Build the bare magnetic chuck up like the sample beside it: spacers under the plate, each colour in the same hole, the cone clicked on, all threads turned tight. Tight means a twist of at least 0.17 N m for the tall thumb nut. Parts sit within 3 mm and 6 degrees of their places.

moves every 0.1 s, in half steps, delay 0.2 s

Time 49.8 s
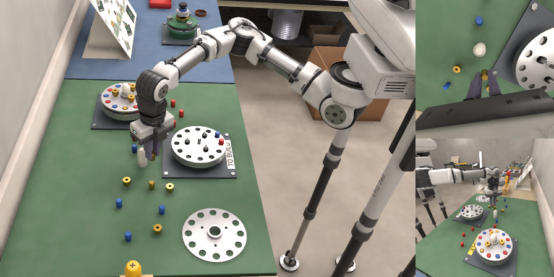C540 R477694463500600500575500567015e533634534

R579476573499526497500e574494572
R579476573501526498500e574514572
R577476572500526500500e580510567
R577482572501526498500e588496560
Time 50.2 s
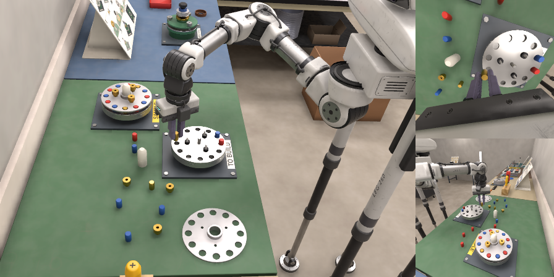C540 R493687478501600500585499552015e548629549

R575490568499524497500e590494552
R559514555499520497500
R542534541500514500500
R525546524500510500500
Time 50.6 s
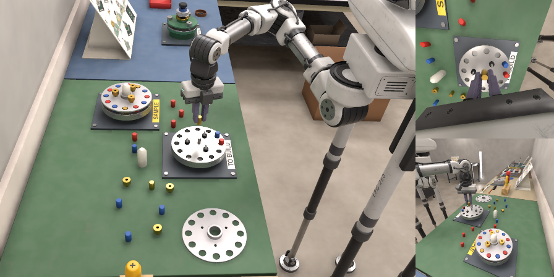C540 R509683493501600500593499536015e566629562

R515546513
R507538505
R501526503
R499514502
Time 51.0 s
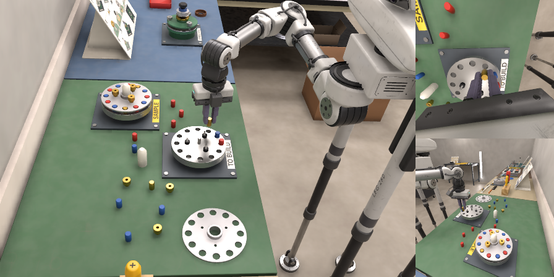C540 R515692499501600500596499528015e574633567

R500506500
R500502500
hold
hold
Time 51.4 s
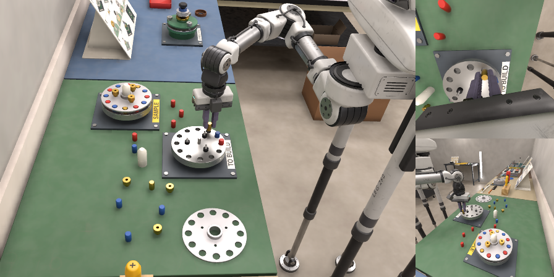C540 R515695499501600500596499528015e573635567

hold
R500500500
R500504500
R500506500
R500510500
R500512500
R500512500
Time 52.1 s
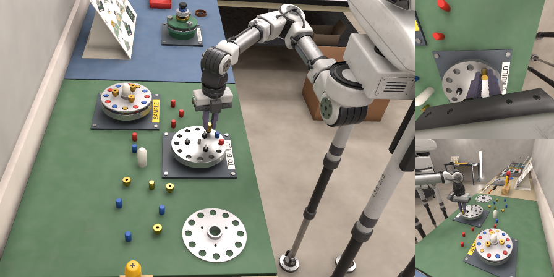C540 R515696499501600500596499528015e573636568

R501510498
R501508498
R500506500500500500512
hold
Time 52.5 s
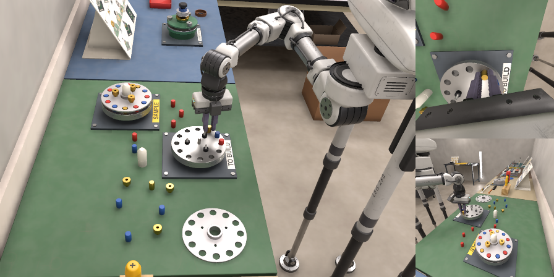C540 R515699499501600500596499528015e573637568

hold
hold
hold
hold
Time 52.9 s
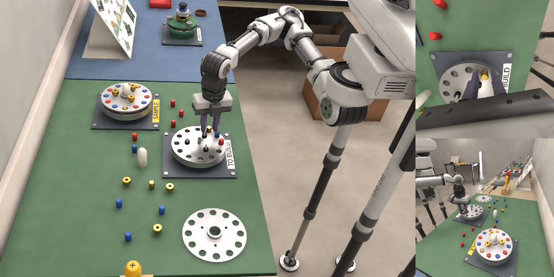C540 R515699499501600500596499528027e573637568

R500488500e503490499
R496476502500494500500e501484496
R483468510500476500500
R469468520501456498500
R456478528501440498500
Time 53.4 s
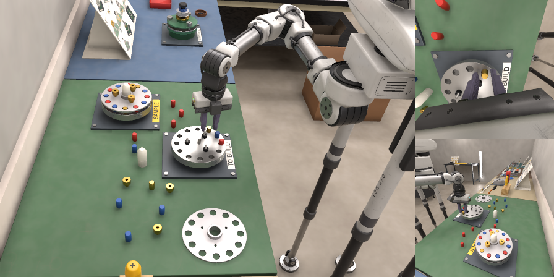C540 R515697499501600500595499530027e573636567

R451492529500430500500
R448502530500428500500e479522495
R447502532500426500500e479520495
R449502533500426500500e479522495
